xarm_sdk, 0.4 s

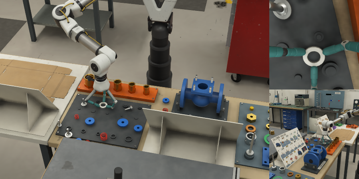R 526 -199 -21, 1 0 -100, -64 77 0, 38, tips 0 -25 166, 22 13 167, -22 13 167. Base. Camera 2012 364 1445, -74 -19 -65, -24 97 -2
arm.set_servo_cartesian([525.8, -199.2, -21.0, -179.8, 0.4, -140.1])
arm.set_gripper_position(185)
arm.move_thumb(0.0, -25.5, 166.1)
arm.move_index(22.3, 12.8, 166.8)
arm.move_middle(-21.6, 12.6, 166.8)
base.move(0.0, 0.0, 0.0)

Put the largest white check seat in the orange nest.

arm.set_servo_cartesian([525.1, -199.1, -1.7, -179.9, 0.3, -140.2])
arm.set_gripper_position(105)
arm.move_thumb(0.0, -18.2, 162.9)
arm.move_index(12.2, 6.8, 162.3)
arm.move_middle(-12.5, 7.0, 162.2)
base.move(0.0, -0.1, 0.0)
